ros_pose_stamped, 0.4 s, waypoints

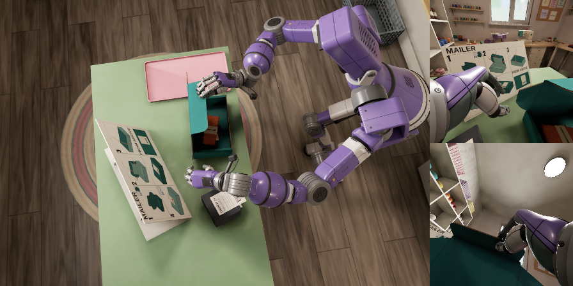R 670 -36 1042, 91 34 -22, 24 0 97, 2, tips 15 38 125, 21 55 126, 5 54 126, -12 53 122. L 723 223 990, 9 -58 -81, -100 -6 -7, 30, tips 15 -24 124, 21 -69 126, 4 -70 125, -12 -70 122. Base. Camera 706 690 2435, -4 -36 -93, -99 15 -2
right_pose: {position: {x: 0.6698, y: -0.0364, z: 1.0417}, orientation: {x: 0.472, y: 0.624, z: 0.527, w: 0.332}}
right_gripper: {position: 0.0015}
right_thumb: {thumb_x: 0.0147, thumb_y: 0.0380, thumb_z: 0.1246}
right_index: {index_x: 0.0206, index_y: 0.0547, index_z: 0.1264}
right_middle: {middle_x: 0.0045, middle_y: 0.0543, middle_z: 0.1257}
right_ring: {ring_x: -0.0124, ring_y: 0.0535, ring_z: 0.1217}
left_pose: {position: {x: 0.7231, y: 0.2231, z: 0.9904}, orientation: {x: 0.684, y: -0.659, z: 0.248, w: 0.188}}
left_gripper: {position: 0.0302}
left_thumb: {thumb_x: 0.0151, thumb_y: -0.0243, thumb_z: 0.1245}
left_index: {index_x: 0.0209, index_y: -0.0693, index_z: 0.1256}
left_middle: {middle_x: 0.0041, middle_y: -0.0696, middle_z: 0.1254}
left_ring: {ring_x: -0.0124, ring_y: -0.0700, ring_z: 0.1216}
base: {forward: 0.0000, left: 0.0000, turn_left: 0.000}

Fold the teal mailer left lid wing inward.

right_pose: {position: {x: 0.6700, y: -0.0364, z: 1.0413}, orientation: {x: 0.472, y: 0.623, z: 0.528, w: 0.332}}
right_gripper: {position: 0.0255}
right_thumb: {thumb_x: 0.0146, thumb_y: 0.0247, thumb_z: 0.1246}
right_index: {index_x: 0.0204, index_y: 0.0724, index_z: 0.1245}
right_middle: {middle_x: 0.0049, middle_y: 0.0670, middle_z: 0.1248}
right_ring: {ring_x: -0.0124, ring_y: 0.0645, ring_z: 0.1209}
left_pose: {position: {x: 0.7230, y: 0.2232, z: 0.9904}, orientation: {x: 0.684, y: -0.659, z: 0.248, w: 0.188}}
left_gripper: {position: 0.0299}
left_thumb: {thumb_x: 0.0151, thumb_y: -0.0249, thumb_z: 0.1240}
left_index: {index_x: 0.0210, index_y: -0.0683, index_z: 0.1251}
left_middle: {middle_x: 0.0041, middle_y: -0.0695, middle_z: 0.1254}
left_ring: {ring_x: -0.0125, ring_y: -0.0699, ring_z: 0.1217}
base: {forward: 0.0001, left: -0.0002, turn_left: 0.000}
